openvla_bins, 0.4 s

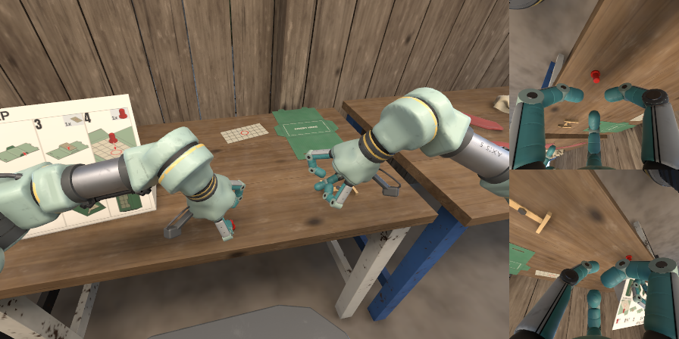R 148 37 563, -42 49 77, -83 14 -54, 10, tips 0 0 147, 16 9 109, -17 10 108. L -64 100 550, 18 48 86, -96 -10 25, 34, tips 0 25 133, 22 -12 132, -22 -12 132. Base. Camera 511, 0 -77 -64

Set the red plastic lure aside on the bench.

128 128 128 128 128 128 17 128 128 128 128 128 128 128 128 128 131 135 150 115 135 126 62 128 128 128 128 128 128 128 128 128 128 128 128
